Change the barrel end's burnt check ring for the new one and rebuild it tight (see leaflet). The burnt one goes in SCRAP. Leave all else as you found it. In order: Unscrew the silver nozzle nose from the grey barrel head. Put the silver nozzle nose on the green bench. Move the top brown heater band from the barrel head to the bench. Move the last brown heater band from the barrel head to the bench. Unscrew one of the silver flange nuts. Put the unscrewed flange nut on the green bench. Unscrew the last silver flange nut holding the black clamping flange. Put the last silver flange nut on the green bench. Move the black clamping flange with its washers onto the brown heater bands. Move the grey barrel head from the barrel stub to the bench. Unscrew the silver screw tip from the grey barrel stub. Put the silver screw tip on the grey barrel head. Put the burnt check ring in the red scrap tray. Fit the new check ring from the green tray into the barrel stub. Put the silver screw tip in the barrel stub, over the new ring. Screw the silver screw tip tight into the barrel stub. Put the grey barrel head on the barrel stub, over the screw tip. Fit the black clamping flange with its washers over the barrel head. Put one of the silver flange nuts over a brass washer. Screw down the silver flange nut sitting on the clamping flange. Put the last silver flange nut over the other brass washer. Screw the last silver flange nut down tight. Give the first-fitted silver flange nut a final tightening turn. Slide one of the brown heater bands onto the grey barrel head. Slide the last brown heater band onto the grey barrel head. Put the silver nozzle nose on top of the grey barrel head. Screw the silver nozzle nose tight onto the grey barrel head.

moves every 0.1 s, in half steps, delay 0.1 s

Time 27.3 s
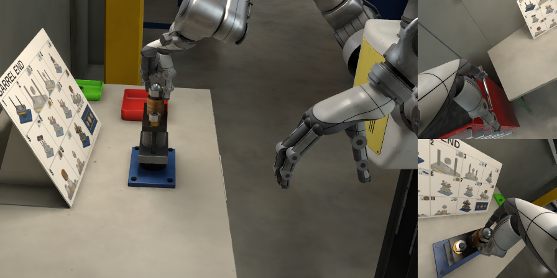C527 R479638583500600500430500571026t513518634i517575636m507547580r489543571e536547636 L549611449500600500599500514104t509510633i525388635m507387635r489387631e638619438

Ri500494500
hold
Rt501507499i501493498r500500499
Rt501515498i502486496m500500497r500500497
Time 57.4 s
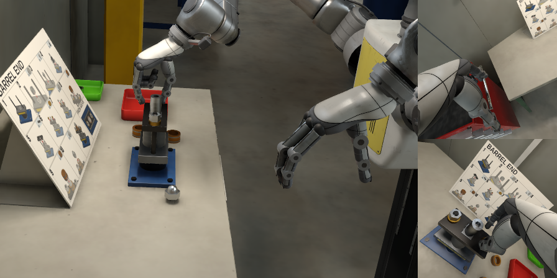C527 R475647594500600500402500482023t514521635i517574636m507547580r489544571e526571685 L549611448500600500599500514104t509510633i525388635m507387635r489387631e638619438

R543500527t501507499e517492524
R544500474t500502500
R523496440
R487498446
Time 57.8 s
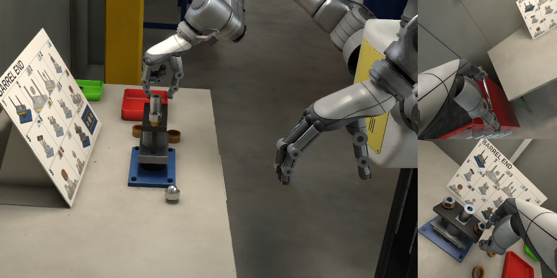C527 R481647596500600500402500482020t515527634i515579636m507547580r489544571e527570683 L549610449500600500599500514104t509510633i525388635m507387635r489387631e638619438

R460498476i501493499
R459498527i500498500e502506511
R479498565e517504545
R515498562
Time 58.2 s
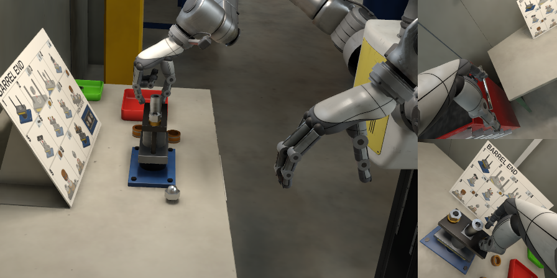C527 R475647594500600500402501482023t514521635i517574636m507547580r489544571e527571684 L549611449500600500599500514104t509510633i525388635m507387635r489387631e638619438

R542498529t501507499i499500500
R544500476t500502500
R523496440
R487498446e479496444
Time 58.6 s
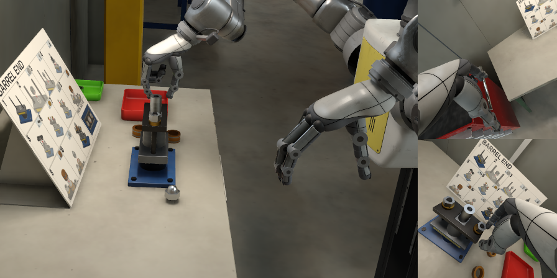C527 R481647597500600500402500482019t515528634i515579636m507547580r489544571e526570683 L549610449500600500599500514104t509510633i525388635m507387635r489387631e638619438

R460498476i502494499
R461498528
R481498566i500499500
R514498563
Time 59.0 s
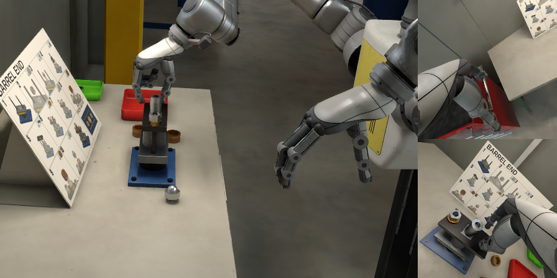C527 R475647594500600500402500482023t514521635i517574635m507547580r489544571e526571684 L549611448500600500599500514104t509510633i525388635m507387635r489387631e638619438

R540498529t501506499e514494525
R544500474e496488477
R524498438t500500499e479490443
R487498446t500499500e476500446
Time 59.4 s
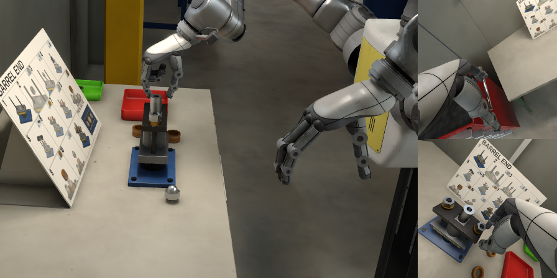C527 R481647597500600500402500482019t515528634i515579636m507547580r489544571e527569683 L549610449500600500599500514104t509510633i525388635m507387635r489387631e638619438

R460498476e484506470
R461498530e501510513
R481498566e515510549
R515498562e521504551
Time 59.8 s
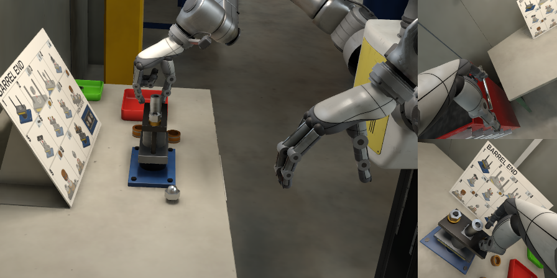C527 R475647594500600500402500482023t514521635i516574636m507547580r489544571e527570684 L549611449500600500599500514104t509510633i525388635m507387635r489387631e638619438

R541498527t501507499e514496525
R544498476t500502500e495492479
R523496440e480492447
R487498446e476500446
